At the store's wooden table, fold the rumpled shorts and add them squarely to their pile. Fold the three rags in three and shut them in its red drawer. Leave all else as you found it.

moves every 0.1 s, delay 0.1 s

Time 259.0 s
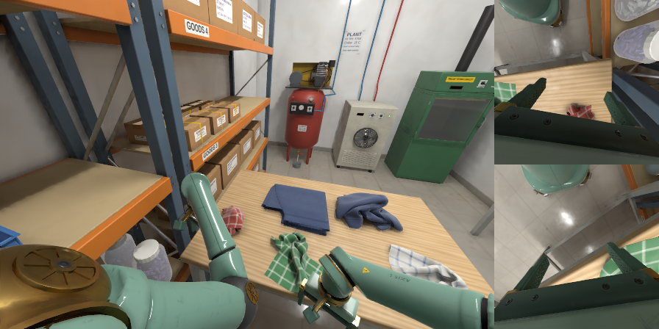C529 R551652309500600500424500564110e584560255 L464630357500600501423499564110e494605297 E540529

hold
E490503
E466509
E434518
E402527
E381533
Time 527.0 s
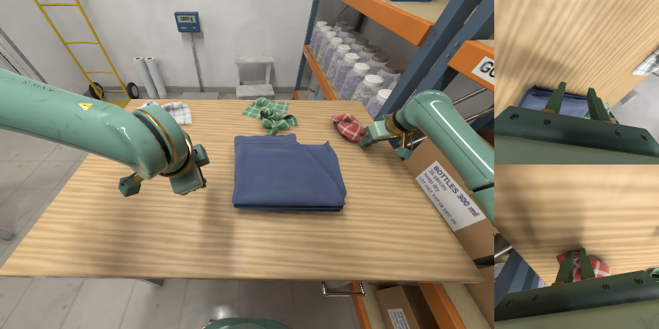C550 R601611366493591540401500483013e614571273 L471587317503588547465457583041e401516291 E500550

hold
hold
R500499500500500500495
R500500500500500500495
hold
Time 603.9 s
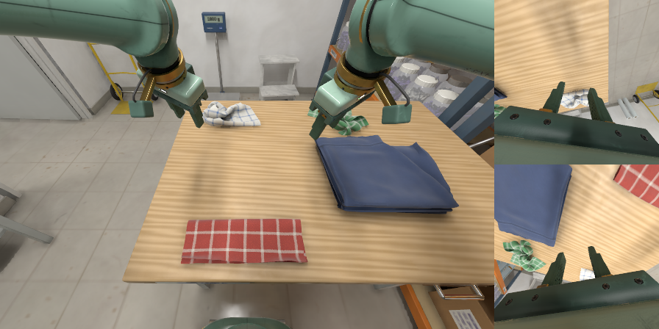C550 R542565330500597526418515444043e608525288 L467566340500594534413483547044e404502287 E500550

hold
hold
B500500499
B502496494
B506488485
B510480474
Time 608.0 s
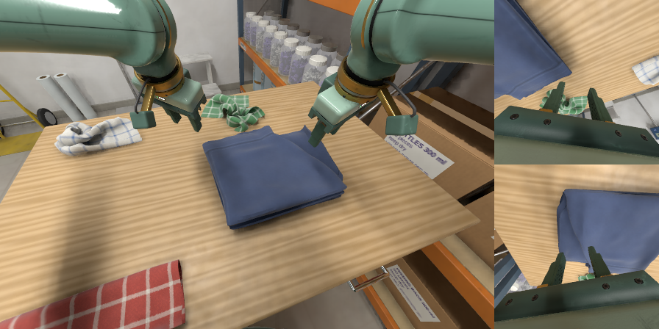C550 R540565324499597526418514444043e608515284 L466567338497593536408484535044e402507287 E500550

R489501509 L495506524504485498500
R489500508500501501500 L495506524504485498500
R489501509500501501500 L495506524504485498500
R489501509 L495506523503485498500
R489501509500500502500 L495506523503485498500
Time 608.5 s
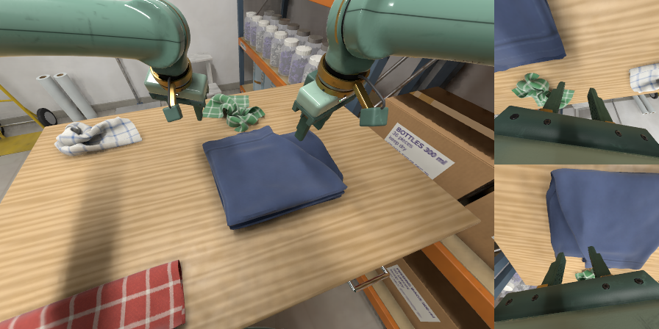C550 R533566330498597525417512445043e602516288 L463570352490591540401486506044e407509291 E500550

R489501509500501502503 L495507524504485498500
R490501510500502502500 L497509526504485498500
R490501510500504502500 L498510528504484497500
R490501510500505502500 L499511529505484497500
R490501511500506502500 L499511528505484498500
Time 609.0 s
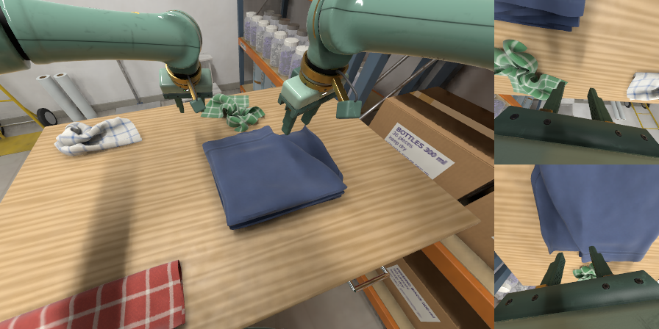C550 R528567335495597525415509449046e597517292 L461575366482589541403491476044e416513296 E500550

R490500511500506502500 L499511528505484498500
R490500511500505503504 L500511529505483497500
R491501511500505503500 L500511529504483497500
R491501510500505502500 L500510526504485498500
R494500505 L500506516503491499500
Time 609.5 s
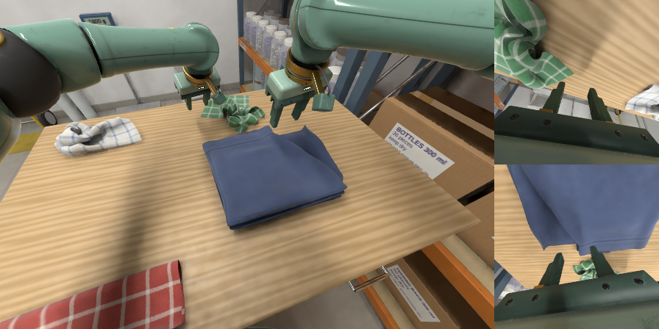C550 R522567342494597525409505458050e590518295 L461582383473587540416498446044e432522302 E500550

hold
hold
hold
hold
hold
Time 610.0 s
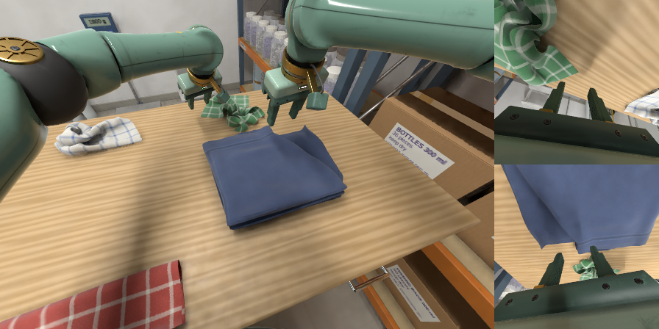C550 R521568343494597525409505459050e589518295 L461583385471587540418500442044e438526302 E500550

hold
L503515509500500500503
L505530518
L504528513
L501517505
L499511501
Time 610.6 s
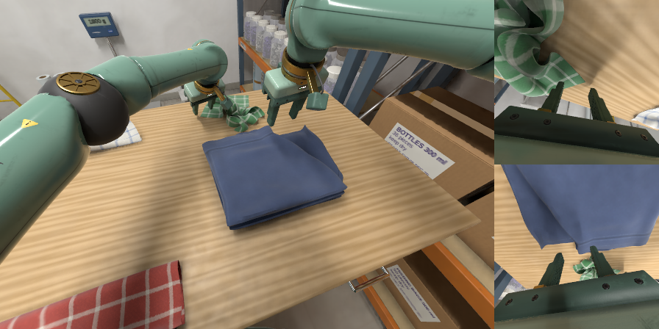C550 R521568343494597525409505459050e588518295 L462593390471587540418500442047e448537302 E500550

L500510500
L501507500
L500505500500500500491
hold
R500500501
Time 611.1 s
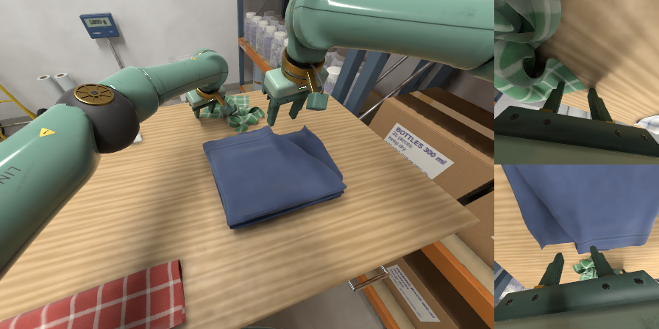C550 R521567343494597525409505459050e589518296 L462595392472587541418501442038e449539303 E500550

hold
L500505499499500500493
hold
L499505499499500501497
hold
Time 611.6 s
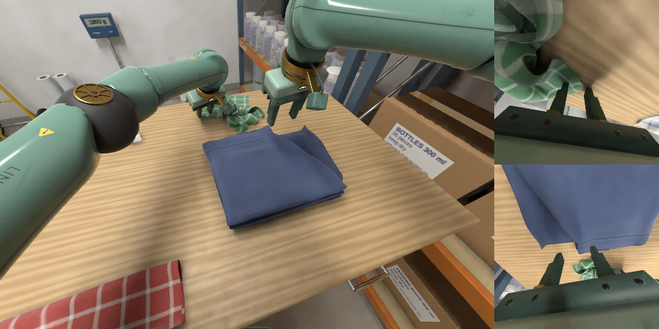C550 R521568343494597525409505459050e589518296 L462595392472587541418501442028e449538303 E500550

L499505499499500500495
hold
L499505499499500500497
hold
L498505499499500501495
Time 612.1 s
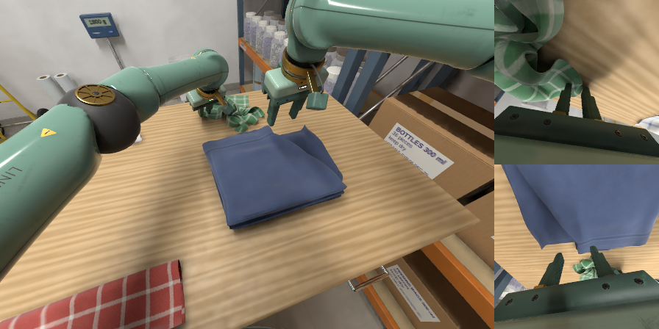C550 R521567343494597525409505459050e588518296 L462595392472587541418501442020e450539303 E500550

hold
L498505498500500500497
hold
L499505499499500500497
L499505499
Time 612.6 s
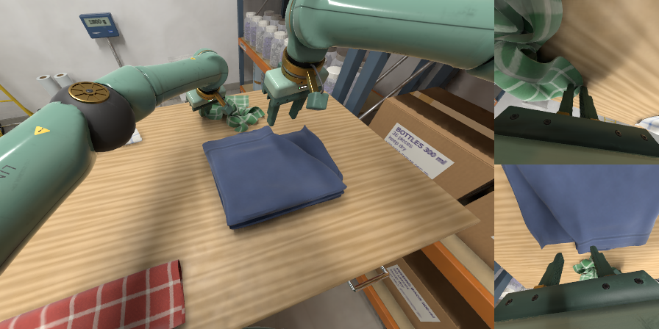C550 R521567343494597525409505459050e589518296 L462595392472586542418501443009e448538303 E500550

L499505499499500501497
hold
L499505499499500500500
hold
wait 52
R491501510499503501500 L497499496
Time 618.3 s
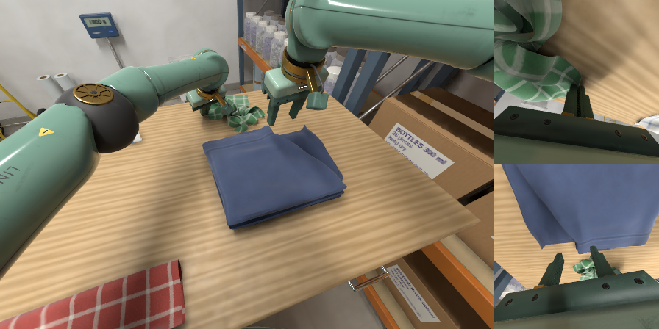C550 R521567343494597525409505459050e588518296 L462595392471586542418501442003e449538303 E500550

R483503520499505501500 L495492492
R478503522499505501500 L493486491e478479501
R479502521499505501500 L492484490
R477506522499505501500 L487486487499503498500
R474512523499504501503 L481490484498507496500
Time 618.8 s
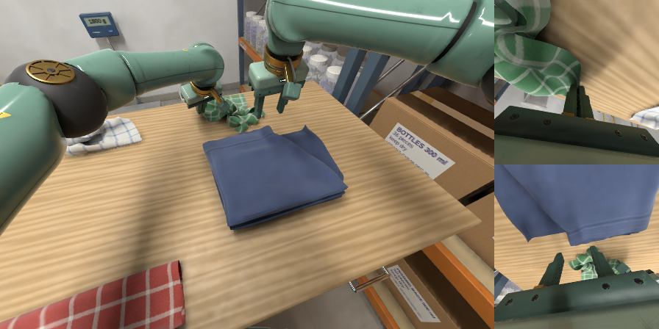C550 R513568352494597523406502467050e577519299 L459590388471586541418500442003e440530303 E500550

R471514523499504500500 L477492482498509494500
R472513523500504500500 L478492482498509494500
R472513523500503501500 L478491482498508495500
R474513522499503501500 L480492483498508495500
R484508513 L488495489499505496500
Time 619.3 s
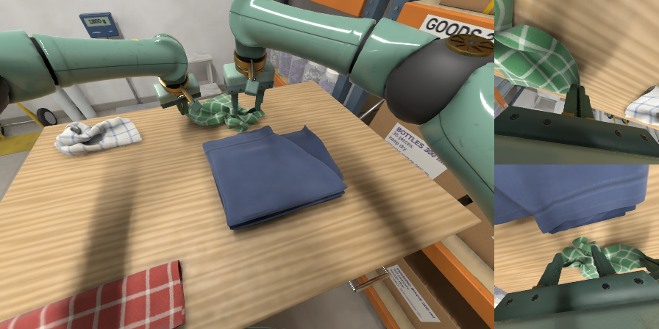C550 R498576365495598520404500474053e552526302 L448586378485589542411506455003e414523298 E500550

R494502503
L501499499
R501500500
hold
hold
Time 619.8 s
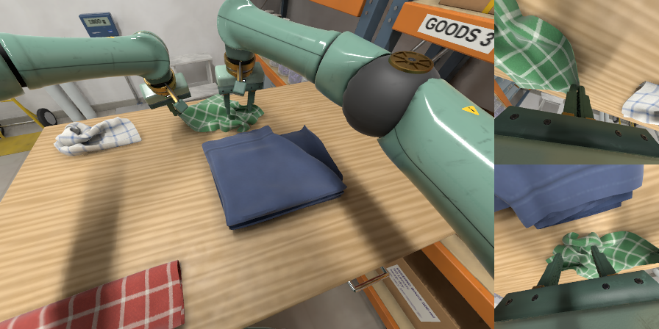C550 R494578368495598520403500475053e542529300 L445585376490590542409509459003e408522295 E500550

hold
L493498488498496500500
L486498476497491499500e485489490
L483497471497489498500e482488488
L484497471496489498500e482490487
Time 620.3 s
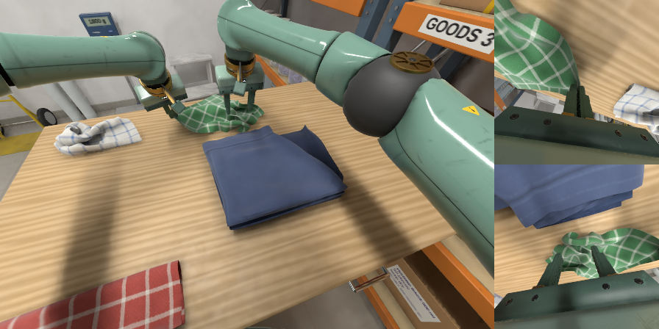C550 R494578368495598520403500475053e542529300 L441585369488591539413509451003e403519292 E500550

L484498472496489498500e482490486
L483497472496489498500
L483499471495489498500
L483500471495488498500
L483501471496488499500
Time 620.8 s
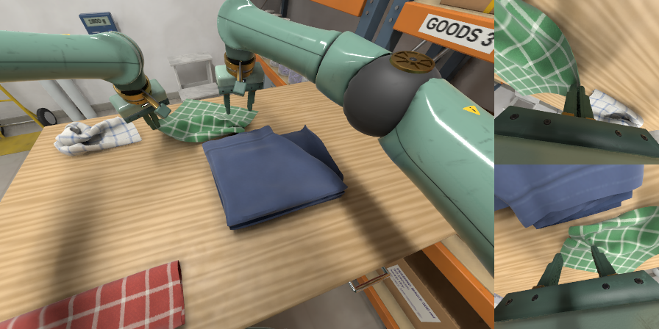C550 R494578368495598520403500475053e542528300 L433584355485594530424508436003e395515286 E500550

L483501472496489499500
L484501472496489498500
L485501473496489499500
L490501483497493500500
hold
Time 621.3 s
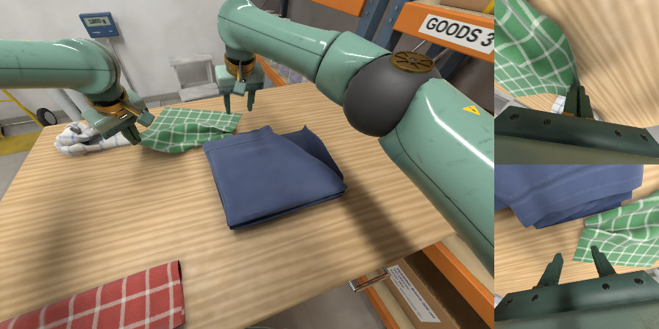C550 R494578368495598520403500475053e542529300 L424585341482596520439506421003e387513278 E500550

L500499499
hold
L500499499
hold
R499499499500496499500
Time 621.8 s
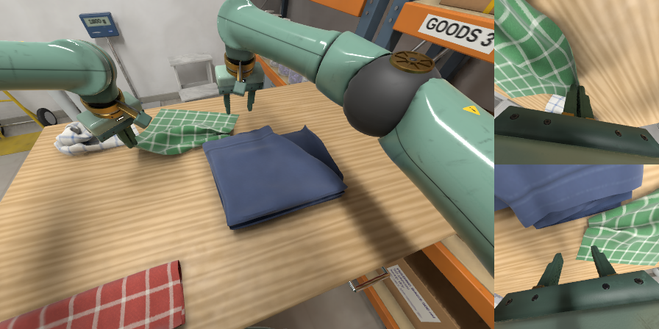C550 R494578368495598520403500475053e542528300 L423585339482597519441504419003e386513277 E500550

R498499497500489498500
R498499495500484497497
R498499495500482497500
R497499495500481497500
R497499495500482497500
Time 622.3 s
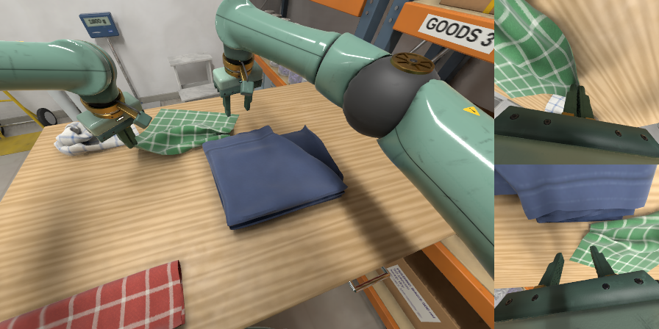C550 R493578367494598519413504452050e542529301 L423585339482597519441504419003e386513277 E500550

R498499495500482497500
R498499495500482497500
R498499495500482497497
R497499495500482497500
R498499495500482497500
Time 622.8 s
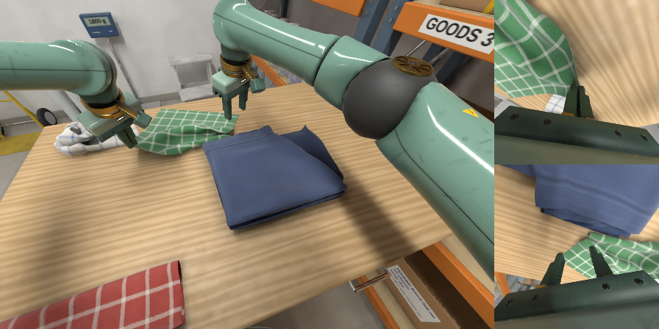C550 R492577364494598516435509424047e542530301 L423585339482597519441504419003e386513277 E500550

R498499495500482497500e497498500
R498499495500482497500e497497500
R497499495500483497500
R497499495500483497496
R498499496500482497500
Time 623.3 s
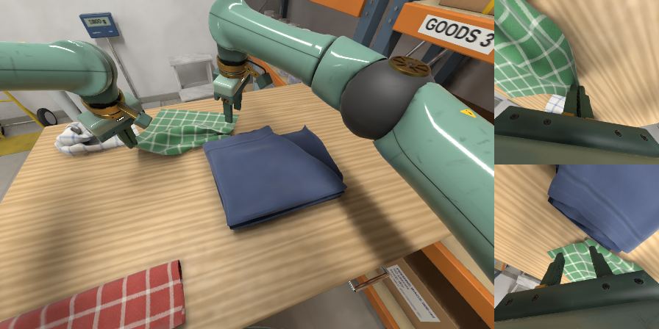C550 R490578362495599514468512406043e541530300 L423585339482597519441504419003e386513277 E500550

R498499496500486497500
R499499497500494499500
hold
R501500500500500500500
hold
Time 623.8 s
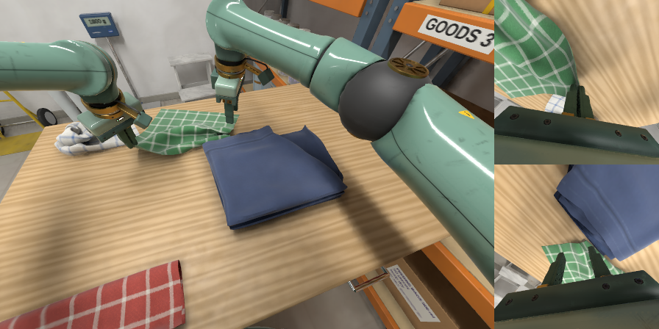C550 R490577361495599513481512403043e541530300 L423585339482597519441504419003e386513277 E500550

hold
hold
L502504487499503499500
L503509474498506499500
L503511470498507499500
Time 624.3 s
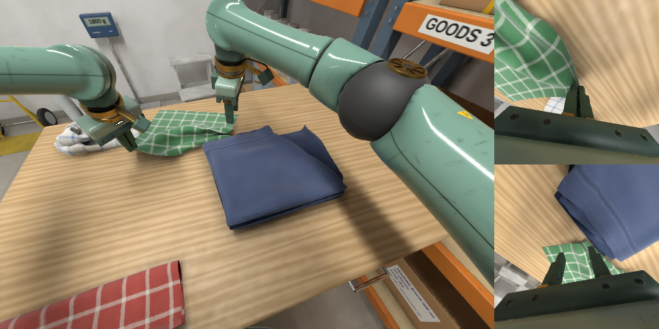C550 R490578361495599513481512403043e541530300 L424587335483597518439504421003e385513276 E500550

L503512470498507499500e485512488
L503512470497508499500e485516487
L503511472497507499515
L502505482498504500500
L500501493499501500518
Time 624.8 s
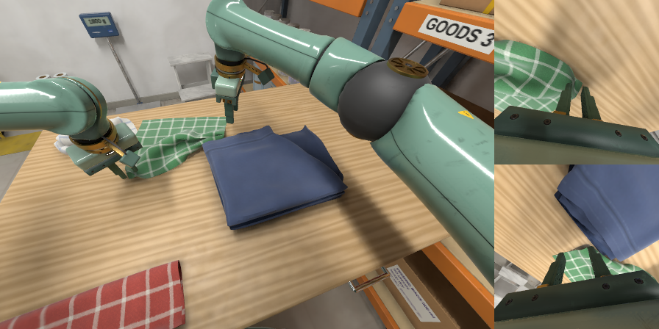C550 R490577361495599513481512403043e541530300 L425593320487598516429502430018e378519269 E500550

L499499499
R500499500500501501500 L499497500500501500500
R501498503503505503500 L498489504501507501500
R503498506505509506500 L496480508501512501505
R503498508506510508500 L496477511500514501500
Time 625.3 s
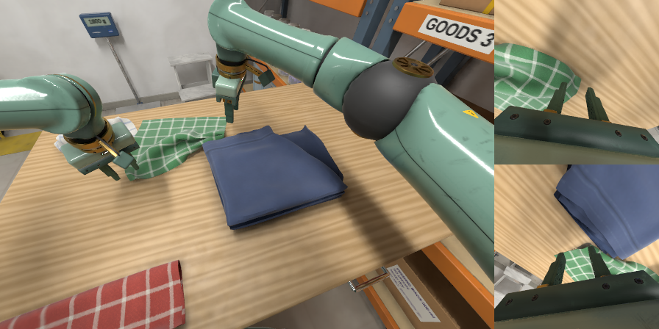C550 R490577362493598516476514404043e543530301 L425590321487598518423502436042e377519268 E500550

R503497509507510508500 L496477511501515502503
R503497509506511508500 L496477511501515502500
R503497508506511508500 L496478512501515501500
R502499508504508508500 L497487518502516501500
R501501508502506507500 L499497524502516500500
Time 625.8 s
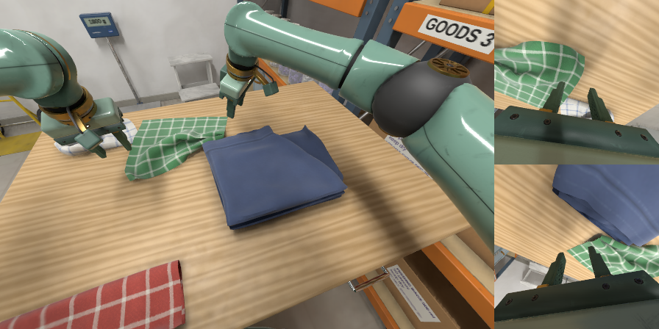C550 R492576368482594530453519414043e555532303 L422577329491597523407501463045e376518266 E500550

R501502509502506507500 L500502527502517500500
R501502509502505507500 L500502527503517500500
R501501508501505507500 L500501526503517500500
R500501509501505507500 L500501526503517499500
R500502509501505507500 L500501526503517499500
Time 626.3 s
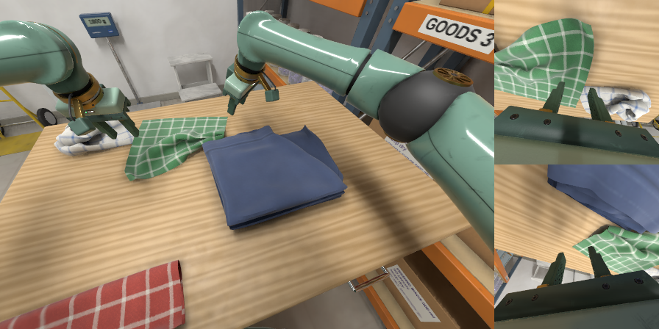C550 R492578372474590534443515419043e558534303 L422578343499596528400501492045e378521270 E500550

R501502508501506506500 L500501527503516499500
R501502508502506506500 L501501527504516500500e508504511
R501501509502505507500 L500502526504517500500
R501501509501505507500 L500501526503517500500
R501502509501505507503e504502500 L500501526503517499500
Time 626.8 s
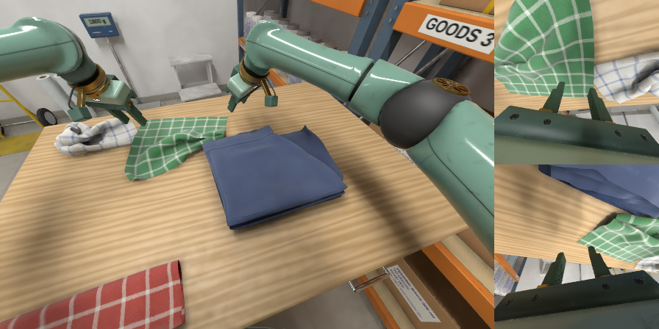C550 R492579378466585540433508426043e560538303 L422579359510595531404502527045e383525278 E500550

R500502508502505507500 L501501526503517499500
R501501508502505507500 L501501526503517500500
R501501508501506507500 L501501526503517500500
R501501508501505506500 L500502523503515499500
R501501505501503504500 L500501514502509500500
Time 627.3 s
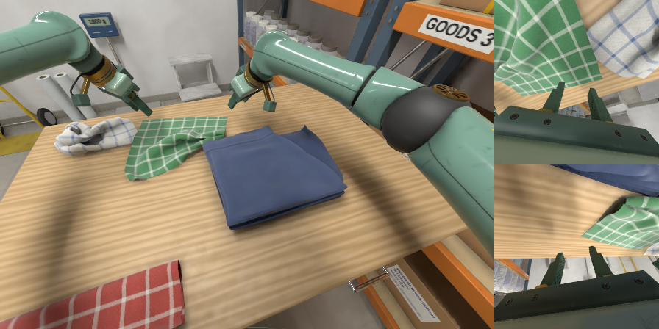C550 R493580382461580545426501433046e562539303 L422580372520593530416501554045e390529285 E500550

R501500501
L501499500501500500500
L500499499
L498501500
L493509505501501499500
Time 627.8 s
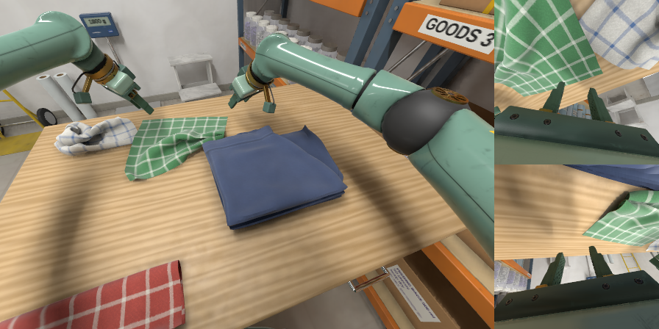C550 R493581383459579546425500434046e563540303 L422581375522593530419500559045e393531288 E500550

L486517511502503499500
L483522514502503499500
L484522513502503499500
L490518508
L496514503
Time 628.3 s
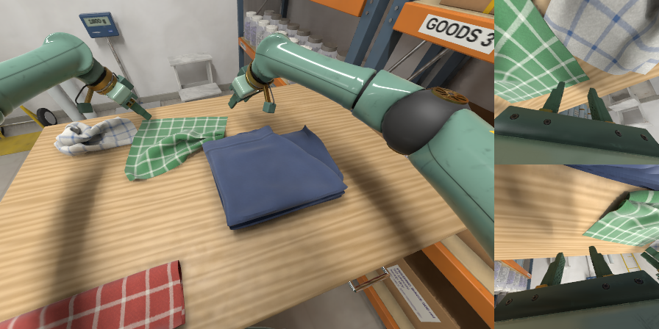C550 R493581383459579546425500434046e563540303 L415592381526592531422501563045e398539291 E500550

L499512502
L499511502
L500507501
hold
hold
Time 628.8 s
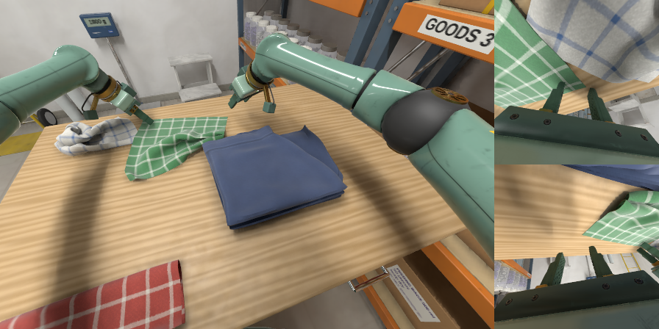C550 R493580383459579546425500434046e563540303 L414596382526591532422500563045e400541292 E500550

L500503499500500500494
hold
hold
hold
R500499500
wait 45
L500503500500500501492
hold
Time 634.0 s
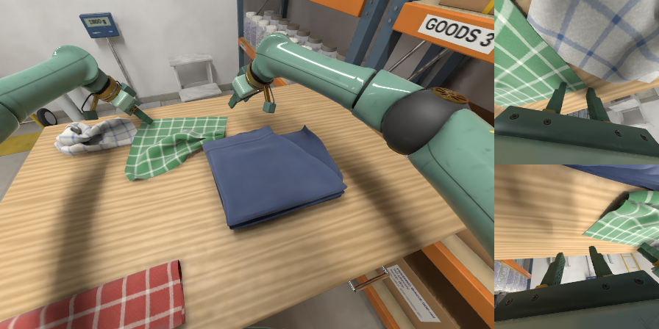C550 R493580383459579546425500434046e563540303 L414596382526591532422501562039e399541292 E500550

hold
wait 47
L500503499500500501492
hold
hold
L499503500500500500497
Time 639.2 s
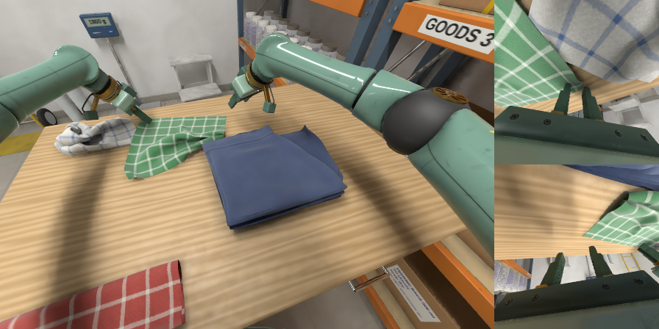C550 R493580383459579546425500434046e562540303 L415595382526591532422500563023e399541292 E500550

hold
hold
L499503499499500501494
hold
hold
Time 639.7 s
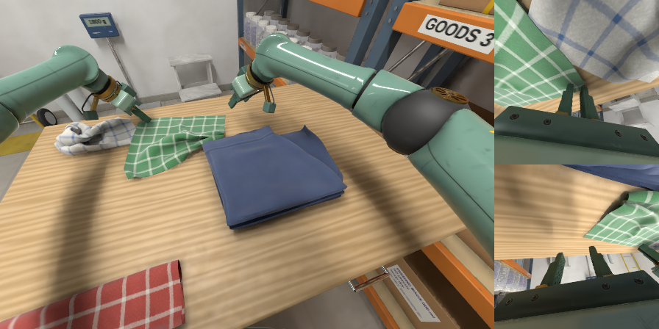C550 R493580383459579546425500434046e562540303 L414595382526591532422500563014e399541292 E500550

hold
L499503500500500500495
hold
L500503499500500501497
hold
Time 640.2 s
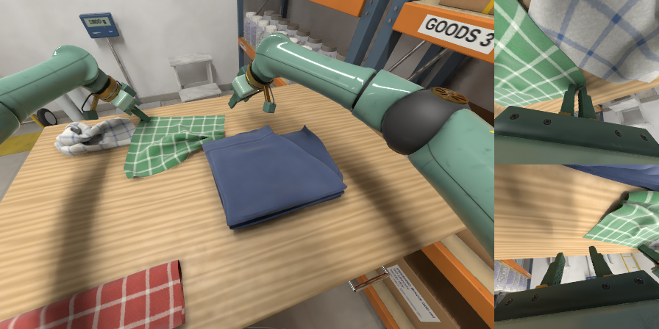C550 R493580383459579546425500434046e562540303 L414595382526591532422501562003e399541292 E500550

hold
hold
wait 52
L503492493e491492494
L506481488e484485490
L507473485500500500495
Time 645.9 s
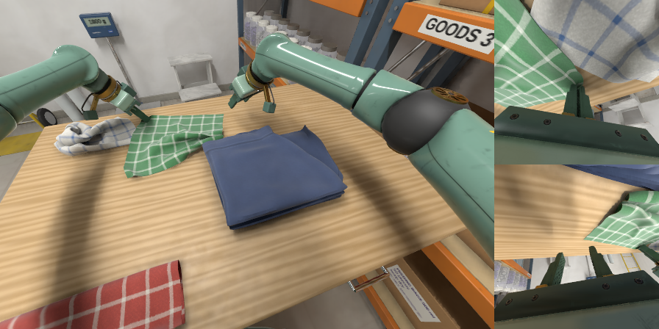C550 R493581383459579546425500434046e563540303 L415594381525591532422500563003e397540291 E500550

R499499499 L509473483
R493499497500500499500 L513475478501496501500
R487498495499500498500 L517478471502492503500
R484496493498500498500 L518479467502490503500
R485497493 L518480469502491503500
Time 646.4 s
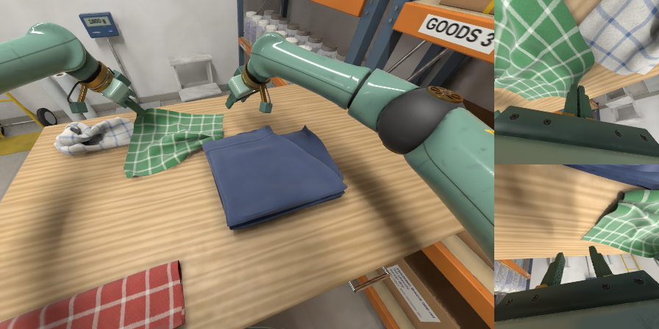C550 R490580382460580546425500434046e560539303 L421581370521591536418496557002e386531282 E500550

R491498497 L511488480501495502500
R498499499 L504496493500498501500
hold
hold
hold
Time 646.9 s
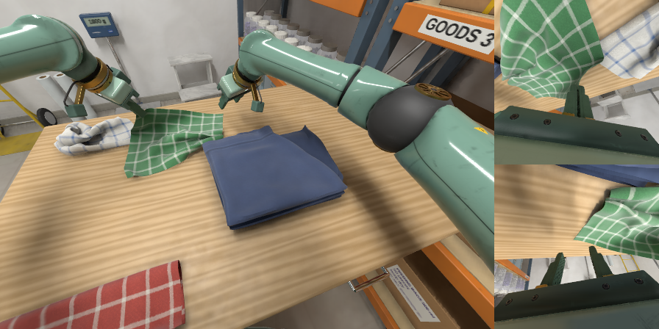C550 R486580381461581545425500434046e556539303 L426576361515591539414493550002e382527277 E500550

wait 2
R501500500 L501499499
R503500500 L503499500 B500500501
R506499500500501500500 L505499502500501500500 B500500504
R509499500500502500500 L508500503 B500500507
R512499500500502500500 L510500503500501500500 B500500509
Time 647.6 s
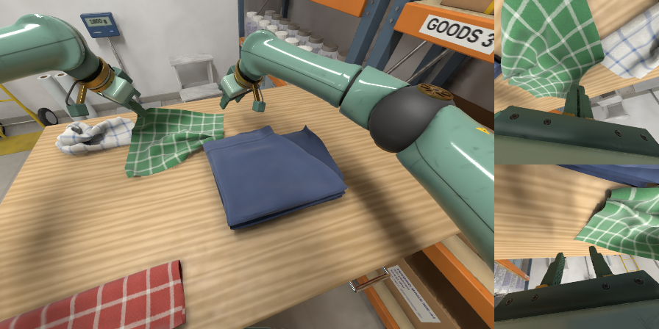C550 R487579381462581545424500435046e558539303 L428576362515591539414493551002e383527278 E500550

R514499500499502500500 L513499505501502500500 B500500511
R517500500500503500500 L516499506501503500500e510495509 B500500513
R519500500500503500500 L518499506500503500500e512497511 B500500515
R523499500500503500500 L520499507500503500500e512499510 B500500516
R525499500500503500500 L522500507500504500500 B500500518
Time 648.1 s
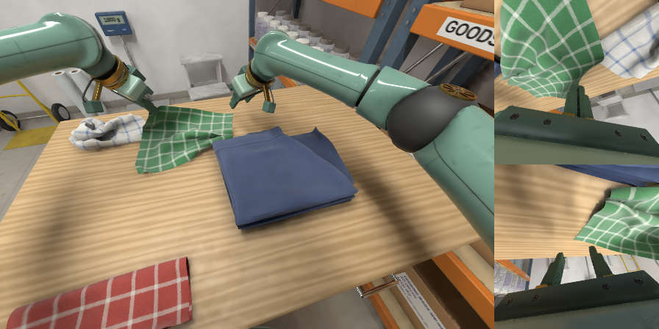C550 R495580381464581546421500438046e565539303 L435576365517591538416493554002e387526282 E500550

R526499499500504500500 L524499508501504500500 B500500520
R527499498500504500500 L526499508501504500500 B500500521
R529499498500504500500 L527499508500504500500 B500500522
R530500498499505500500 L528499507500504500500 B500500523
R530500498500505500500e523496494 L528499506501504500500 B500500523
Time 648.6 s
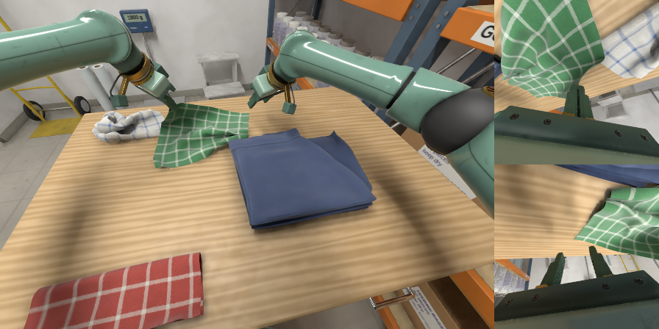C550 R512580381467581549416500445046e579539301 L450576370520591537421493561002e398526290 E500550

R529499497500504500500 L528499506501505500500 B500500523
R530499496500504500500 L529499506500505500500 B500500523
R529500496500505499500 L528499506500504500500 B500500523
R528500495500505499500 L527499505501504500500 B500500522
R527499495500504500500 L526499504501504500500 B500500521
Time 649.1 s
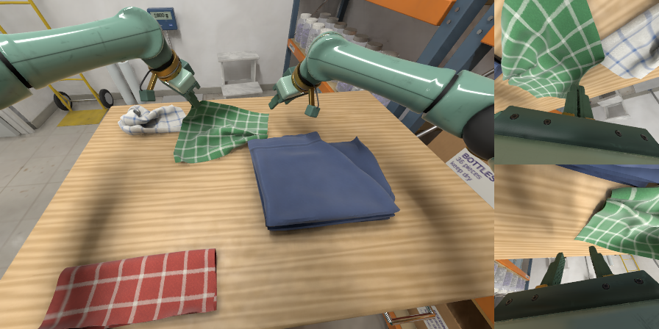C550 R526580380472581552412500452046e590538297 L464577374523591535426493567002e408527296 E500550

R526499495499504500500 L525499503500504500500 B500500520
R524499495499504500500 L524499503500503500500 B500500519
R521499495500503500500 L521500503501503500500e518498506 B500500517
R520499495500503500500 L519499502501503500500 B500500515
R518499495500503500500 L517498501500503499500 B500500514
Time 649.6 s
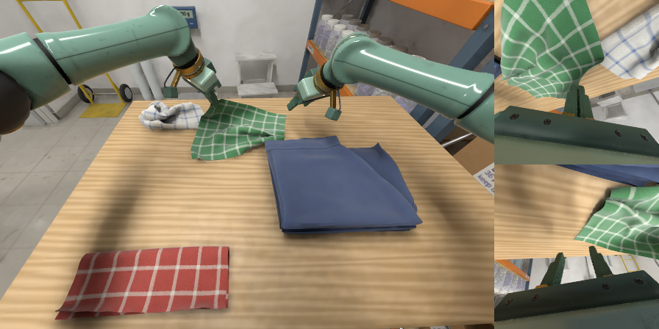C550 R541580377476581554409500459046e601538292 L479577376526591533432492573002e420527300 E500550

R514499496 L514499500 B500500512
R511500497500501500500 L511500500501501500500 B500500509
R509499497500501500500 L509499500501501500500 B500500507
R505499498500501500500 L506499500500501500500 B500500505
R502499499
